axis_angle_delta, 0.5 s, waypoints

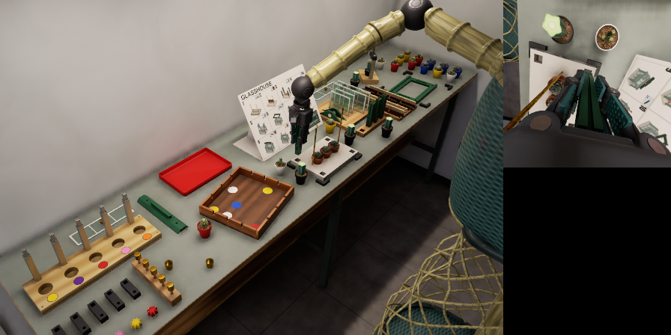R 781 36 137, 0 0 -100, 100 -2 0, 19. Base. Camera -73 1218 1134, 54 -57 -62, -73 -69 0

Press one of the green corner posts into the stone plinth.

position: 0.0 -0.2 -1.1; rotation: 0.36 -0.92 -0.16 0.2; gripper: 0.0
base: 0.0 0.0 0.0
